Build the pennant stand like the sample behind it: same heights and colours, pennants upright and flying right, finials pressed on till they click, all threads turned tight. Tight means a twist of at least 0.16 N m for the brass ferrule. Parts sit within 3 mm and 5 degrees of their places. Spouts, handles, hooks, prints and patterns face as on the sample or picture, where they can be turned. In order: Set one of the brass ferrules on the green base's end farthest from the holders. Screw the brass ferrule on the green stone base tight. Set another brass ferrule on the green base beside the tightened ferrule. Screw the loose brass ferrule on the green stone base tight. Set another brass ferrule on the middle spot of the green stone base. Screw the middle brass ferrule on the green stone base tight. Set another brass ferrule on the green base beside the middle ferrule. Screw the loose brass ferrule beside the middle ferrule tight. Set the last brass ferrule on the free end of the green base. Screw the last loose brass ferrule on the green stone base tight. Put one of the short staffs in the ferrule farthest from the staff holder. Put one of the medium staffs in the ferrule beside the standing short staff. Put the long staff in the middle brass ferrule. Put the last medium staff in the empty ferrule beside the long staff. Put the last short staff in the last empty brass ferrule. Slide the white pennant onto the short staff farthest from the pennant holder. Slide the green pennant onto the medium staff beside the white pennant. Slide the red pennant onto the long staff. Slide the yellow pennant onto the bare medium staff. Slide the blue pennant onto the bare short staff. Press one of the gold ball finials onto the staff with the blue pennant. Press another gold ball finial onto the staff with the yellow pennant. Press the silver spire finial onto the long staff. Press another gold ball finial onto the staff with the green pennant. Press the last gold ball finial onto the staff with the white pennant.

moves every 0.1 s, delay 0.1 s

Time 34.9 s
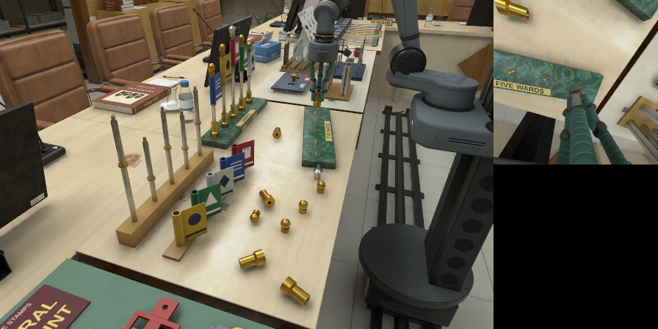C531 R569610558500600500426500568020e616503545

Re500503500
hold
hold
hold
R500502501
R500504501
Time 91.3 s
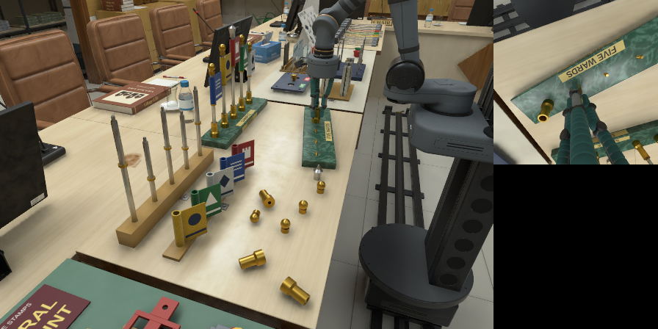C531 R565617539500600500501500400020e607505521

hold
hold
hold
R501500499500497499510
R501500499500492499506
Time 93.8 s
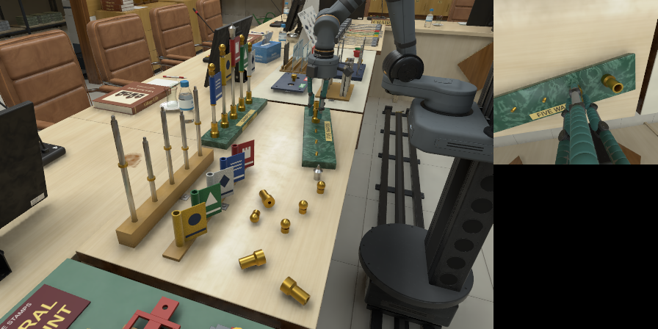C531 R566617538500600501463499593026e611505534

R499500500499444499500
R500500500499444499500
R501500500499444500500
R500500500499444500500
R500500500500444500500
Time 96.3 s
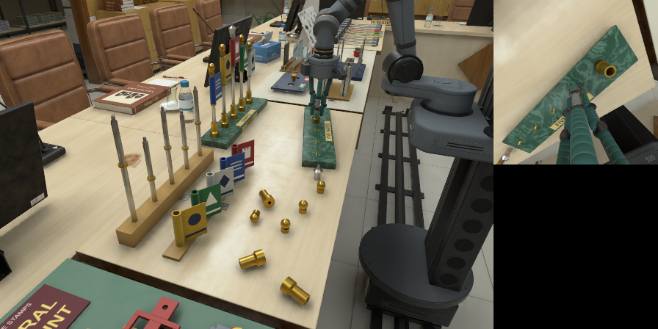C531 R566617539501600500541499591021e610505532

R500500499500556501500
R500500499501556501500
R500500499501556500500
R500500499500556500500
R500500499500557500500
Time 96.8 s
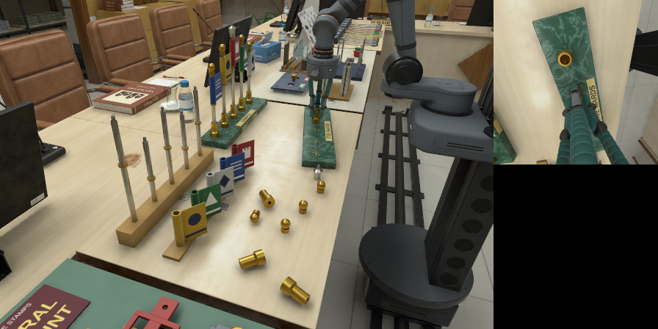C531 R566617539501600500599499511021e609505528

R500500499501556500500
R500500499501556501500
R500500499501556501500
R500500499500556500500
R501500499500556500500
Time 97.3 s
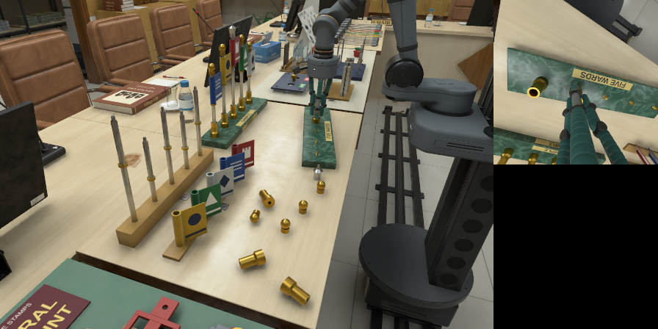C531 R565617539501600500560500420021e607505523

R501500499501555500500
R501500499501547500500
R501500499500537500500
R501500499500521500500
hold
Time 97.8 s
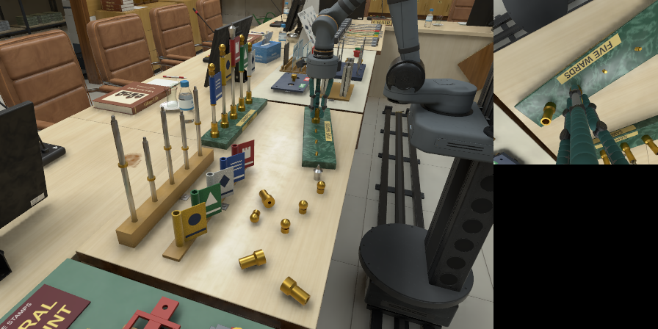C531 R565617539500600500491500400021e607505520

R501500499500501500500
hold
R501500499500499500510
R501500499500497500506
R501500500500492499500
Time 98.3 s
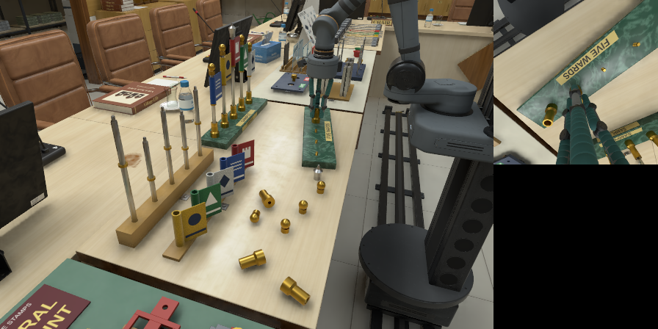C531 R565617538500600501489501401024e607505520

R500500501500482499500
R499500501500470500500
R500500500499458500500
R500500500499449500500e503499511
R500500500499445500500
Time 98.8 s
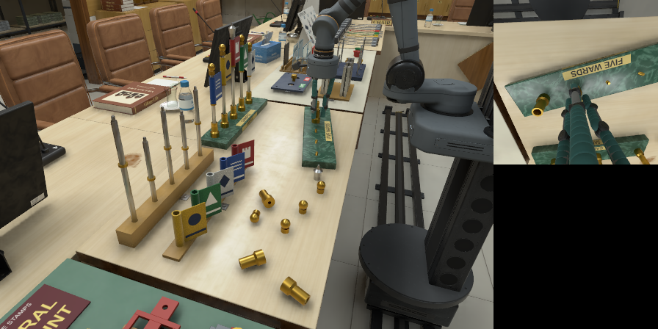C531 R566617538500600501550500413027e607505523

R500500500500444500500
R500500500500444499500
R500500500499444499500
R500500501499444499500
R500500500499444500500
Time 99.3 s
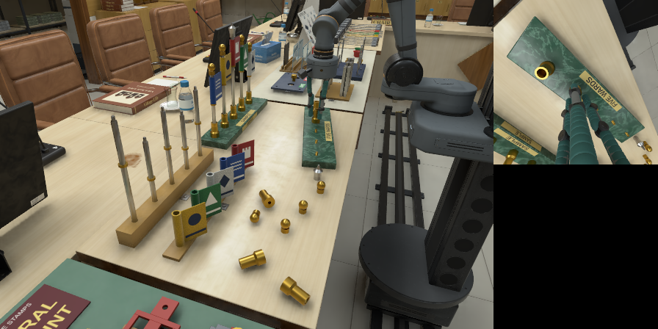C531 R566617538501600501599499488027e608505526

R500500499499444500500
R500500500499444500500
R500500501499444499500
R500500500499444499500
R500500500499444500500
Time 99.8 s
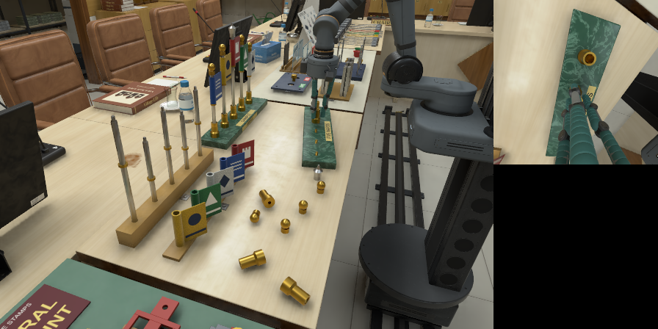C531 R566617538501600501561499580027e610505530

R500500500499444500500
R500500500500444500500
R499500500500444499500
R499500500500444499500
R500500500499444499500
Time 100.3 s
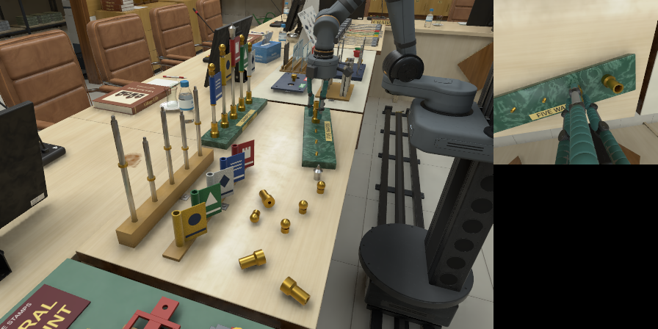C531 R566617538501600501462499593027e610505534

R500500500499444500500
R500500500499445500500
R500500500500445499500
R500500500500444499500
R500500500499444500500
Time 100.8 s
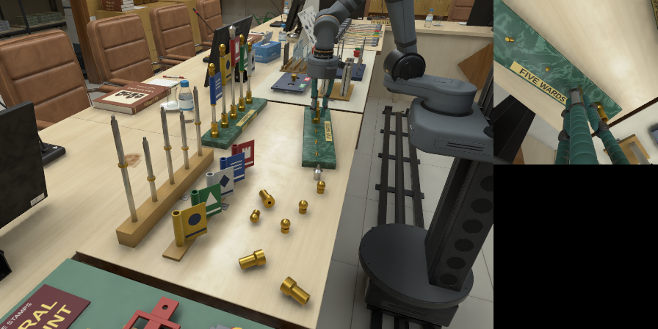C531 R566617538501600501400501505027e611506538

R500500500499445500500
R500500500500453499500
R500500500500464499489
hold
R500500501500500501500
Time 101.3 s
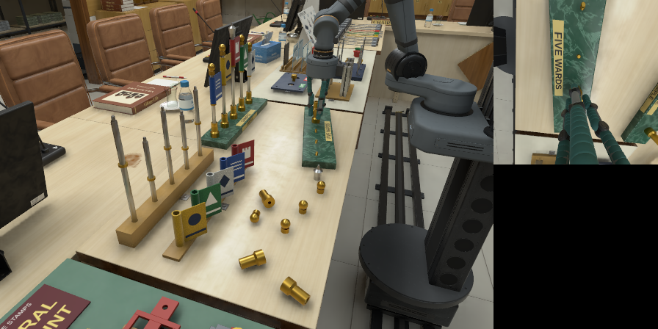C531 R566617538501600501423501437024e611507539

R500500500500517501500
R500500499500530500500
R500500500500542500500
R500500500500551500494
R500500500500556500500
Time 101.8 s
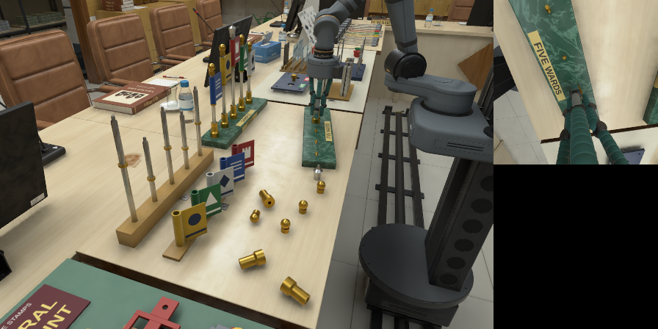C531 R566617539500600500400500492020e611506538

R500500499500556500500
R500500499500556501500
R500500499501556501500
R500500500500556500500
R500500500500556500500
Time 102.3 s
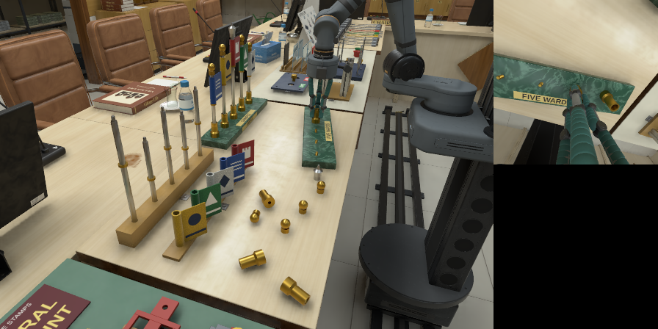C531 R566617539500600501434500575020e611506536

R500500500500556500500
R500500499501556500500
R500500499501556501500
R500500499501556501500
R500500500500556500500
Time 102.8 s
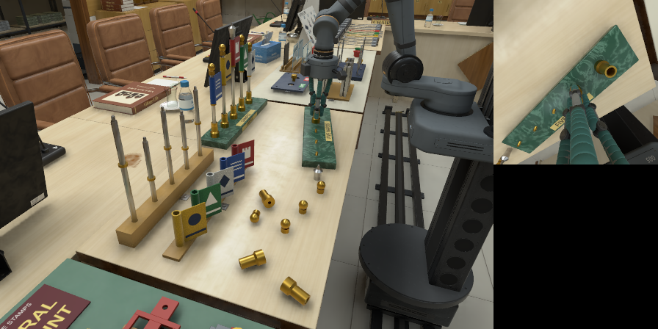C531 R566617539500600501531499595020e610505533

R500500500500556500500
R501500499500556501500
R501500499501557501500
R501500499501557500500
R501500499500556500500
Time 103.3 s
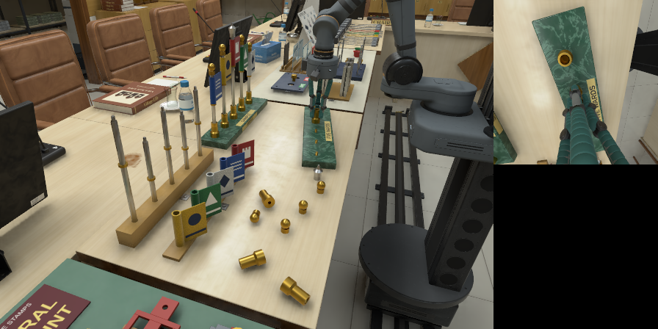C531 R565617539500600500599500511020e609505528

R501500499500556500500
R501500499501556500500
R501500499501556500500
R501500499501556500500
R501500499500556500500
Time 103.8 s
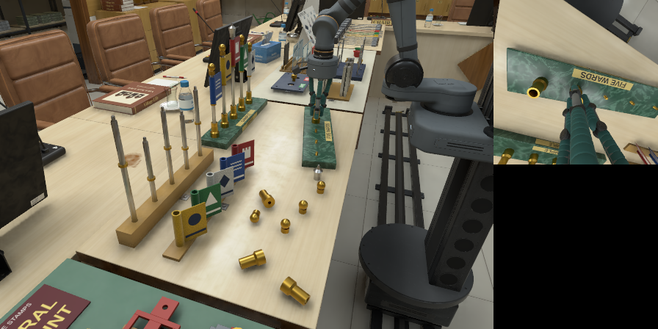C531 R565617539500600501560500420020e607505523

R501500499500554500500
R501500499500547500500
R501500499500536500500
R501500499500521500500
hold
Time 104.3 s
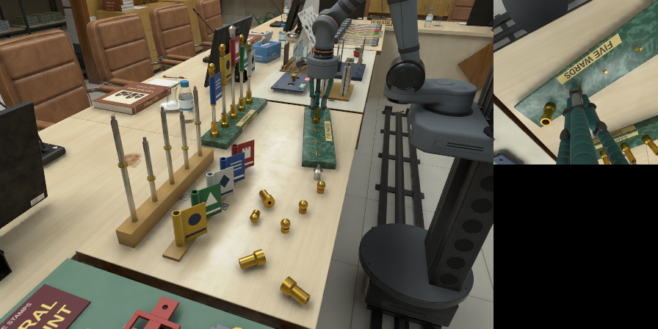C531 R565617539500600500490500401020e607505520

hold
hold
R501500499500497500510
R501500499500492499506
R500500500500482499500
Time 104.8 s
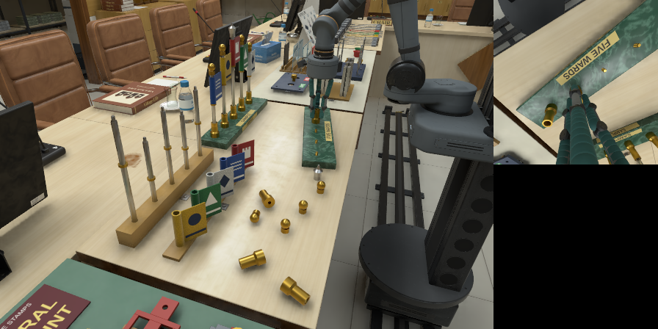C531 R566617538501600500493501400026e607505520

R499500501500471500500e502499508
R500500500500459500500
R501500500499450500500
R500500500499446500500
R499500501499446499500
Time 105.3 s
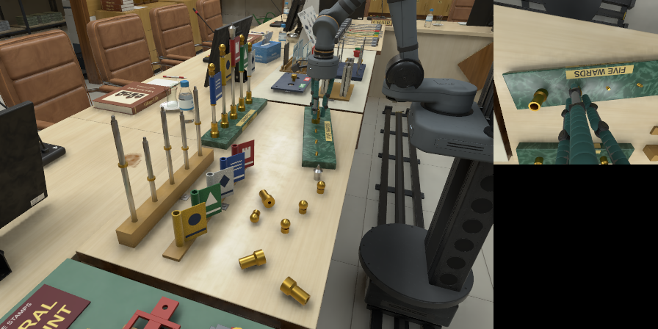C531 R566617538500600501557500418026e608505523

R500500500499446499500
R500500500499446500500
R500500500499446500500
R500500500500445500500
R500500500500445500500
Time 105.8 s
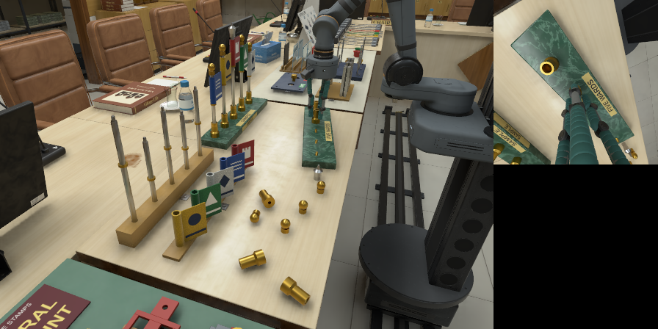C531 R566617538500600501599499514026e609505528

R500500500499446499500
R500500501499446499500
R500500500499446500500
R500500500499445500500
R500500500499445499500
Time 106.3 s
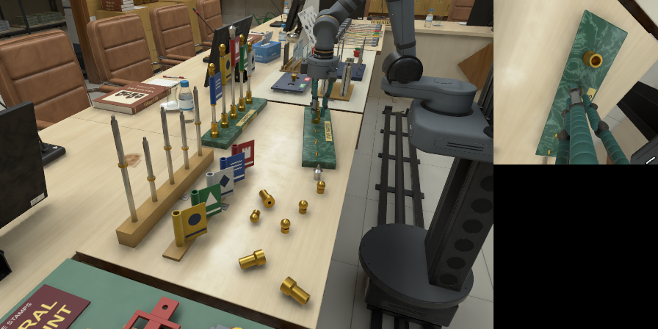C531 R566617538500600501550499587026e610505531

R500500500500445499500
R499500500500446500500
R500500500499446500500
R500500500499446499500
R500500500499445499500
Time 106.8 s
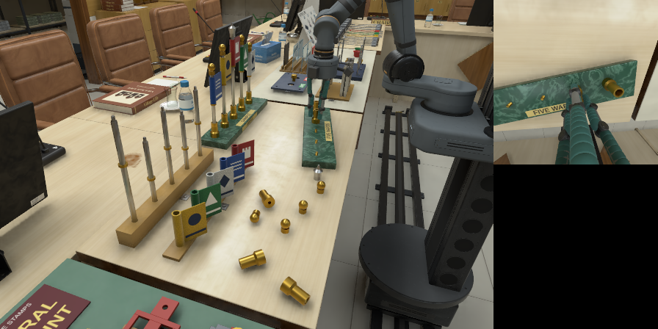C531 R566617538500600501453500588026e610505535

R500500500500445499500
R500500500500446500500
R500500500499446500500
R500500500499446499500
R500500500500447499500
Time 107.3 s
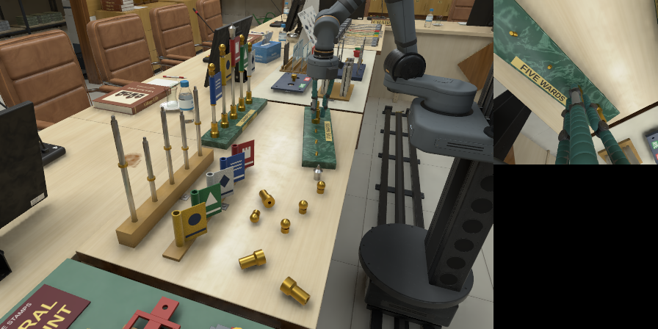C531 R566617538501600500400501497026e611506538

R500500500500454500500
R500500500499465500500
R500500500499480500500
R500500500500493500500
hold
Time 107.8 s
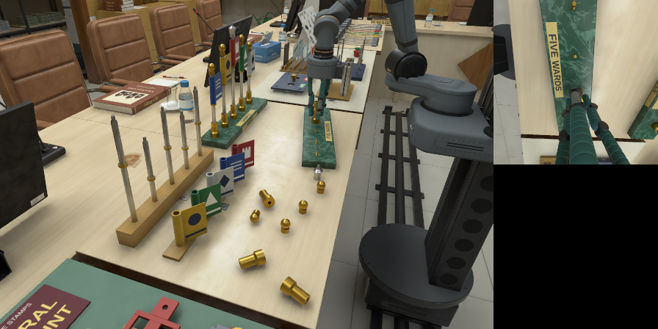C531 R566617538500600500415501447026e611507539

R500500500
R500500500500501500485
R500500500500503500500
R500500500500507500500
R500500500500517500500
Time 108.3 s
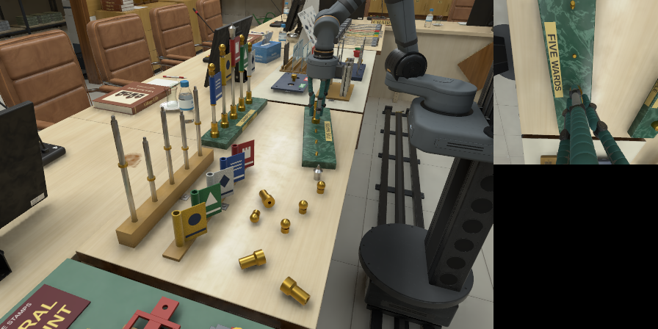C531 R566617539500600501414501450021e611506539

R500500500500528500500
R500500499500540500500
R500500499500550500500
R500500499500554500500
R500500500500554501500
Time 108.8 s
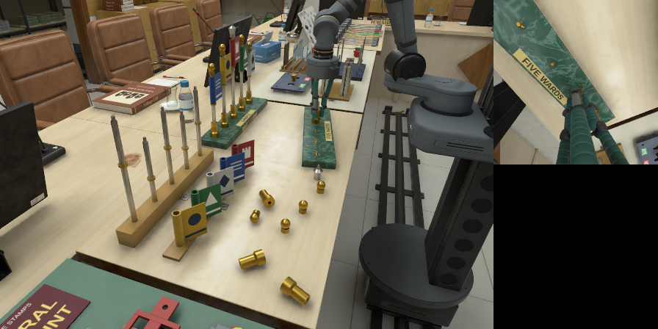C531 R566617539501600500401501515020e611506538

R500500500501554501500
R500500499501554500500
R500500499500554500500
R500500499500554500500
R500500499501554500500
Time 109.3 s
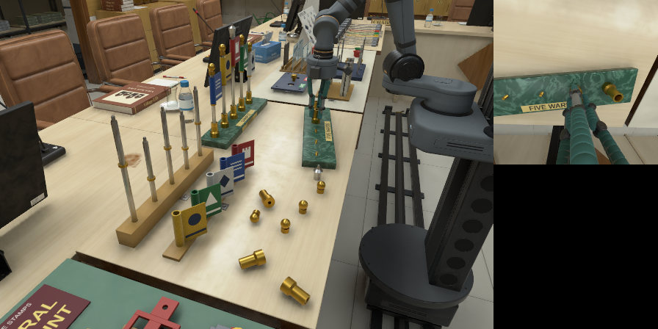C531 R566617539501600500459500591020e610505535

R500500499501554501500
R500500499501554501500
R500500499500554500500
R500500499500554500500
R500500499501554501500
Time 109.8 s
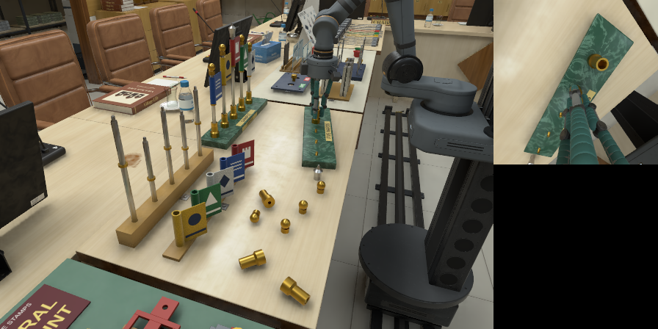C531 R566617539501600500563499578020e609505531

R501500499501555501500
R501500499500555501500
R501500499500554500500
R500500499501554500500
R501500499501554500500
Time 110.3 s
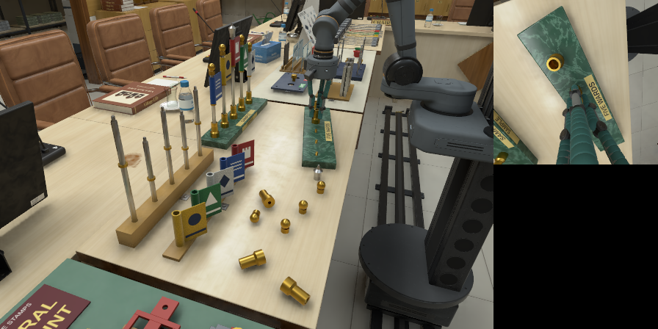C531 R565617539500600500600500499020e608505528

R501500499501553500500
R501500499501549500500
R501500499501543500500
R501500499500536500500
R501500499500530500500
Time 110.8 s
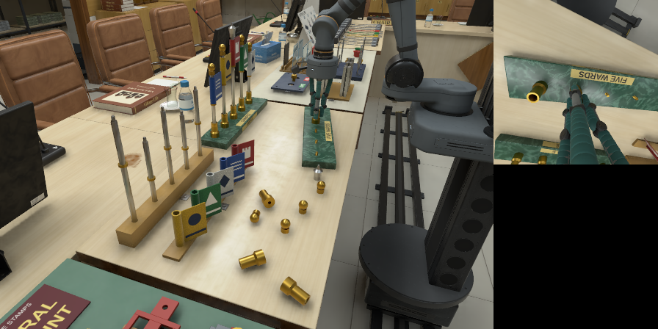C531 R565617539500600500558500419020e607505523

R501500499500525500500
R501500499500522500500
R501500499500518500500
R501500499500515499500
R501500499500512499500
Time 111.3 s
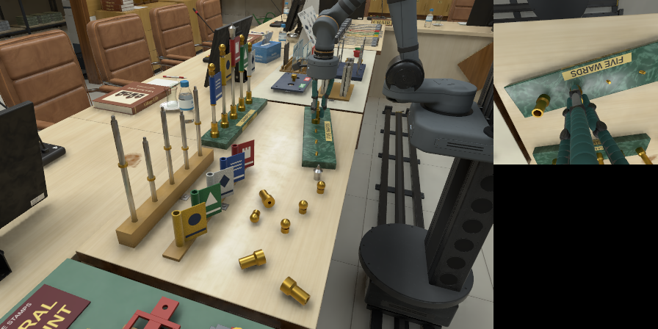C531 R565617539500600501528501404020e607505522

R501500499500511500500
R500500499500510500500
R500500499500508500500
R500500499500506500500
R500500499500505500500
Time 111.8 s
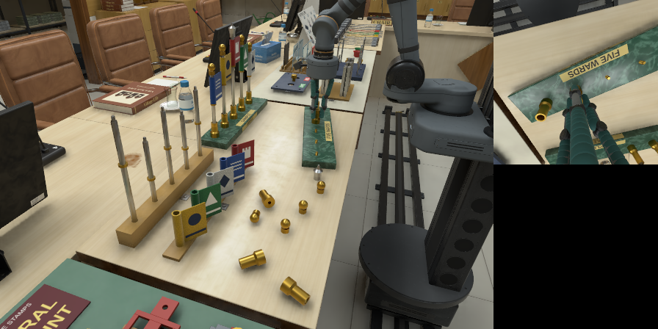C531 R566617539500600501514501401021e607505521

R500500499500505500500
hold
hold
R501500499500502500515
hold
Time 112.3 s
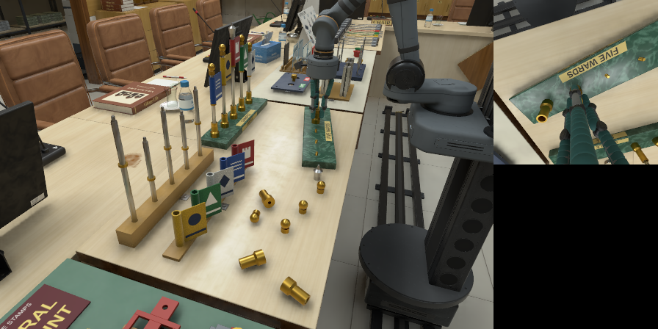C531 R566617539500600501510501400022e607505521

hold
hold
R499500501
hold
hold
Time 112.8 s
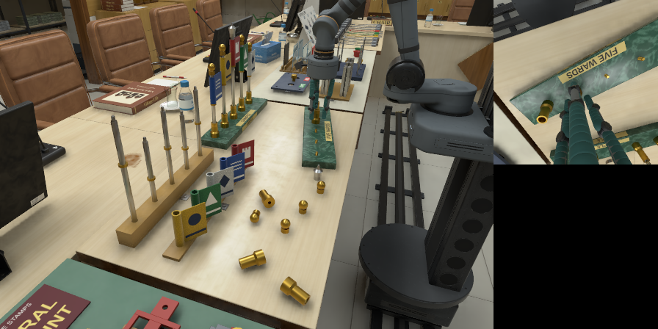C531 R566617538500600501509501400036e607505521

hold
R500490500
R500481500500499500506
R497476497500492500500
R493478493500483499500e508498501
R489487489500473499500e501500503
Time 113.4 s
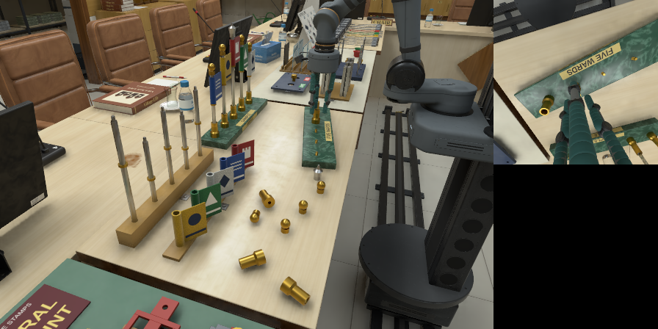C531 R565611538500600501513501401041e611504520

R486496486499465499500e493501501
R485500484499461500500e489502500
R484501483499461500500e490502500
R485501484499461500500
R484500485499461500500
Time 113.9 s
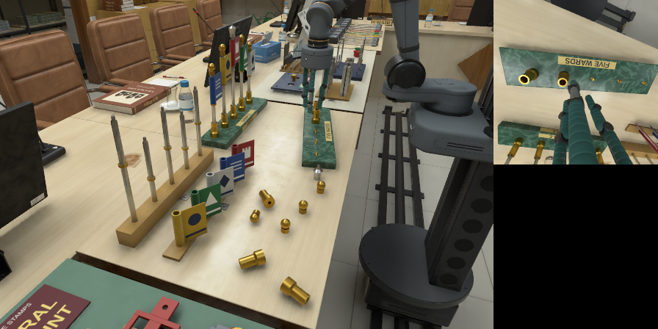C531 R558607530501600501569500427042e608505520

R484500485500462500500
R485500484500462500500
R485500483499461500500
R485501485499461501500
R487504487499461500500
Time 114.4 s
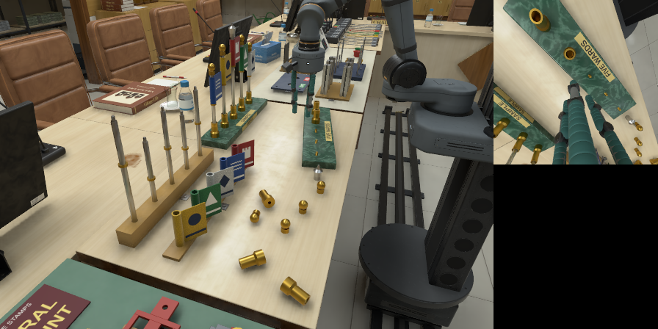C531 R550607522501600501600499491042e601506519

R489507489499461500500
R492511492499462500500
R495513495499465501500
R498512498499473501500
R500509500500481500500
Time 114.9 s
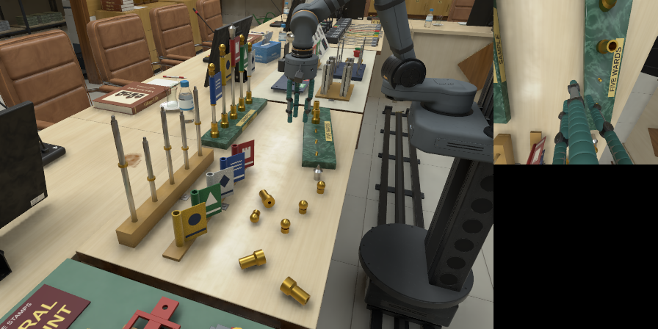C531 R544612517500600500582500557042e595509519

R500505500500490500500
R500502500500496500500
R500501500
hold
hold
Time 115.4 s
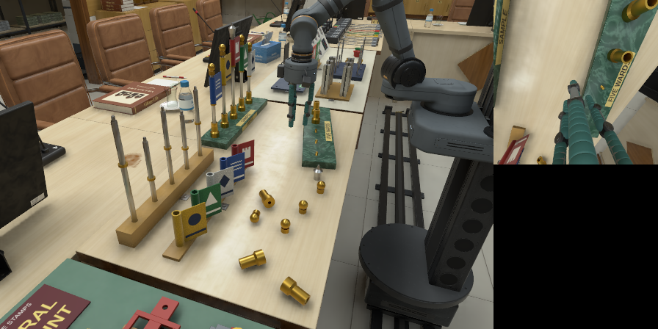C531 R544614517500600500569500572042e594510519

hold
B500502500
B500510500
B500520500
B500532499
B501542499
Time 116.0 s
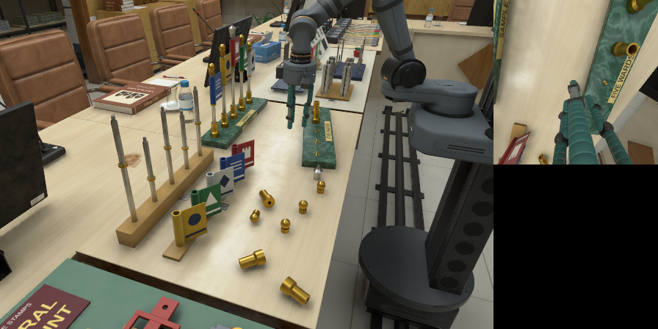C531 R542614510500600500570500572042e592510512

R500500499 B501550499
B500556499
B500562499
B500566499
B500568499
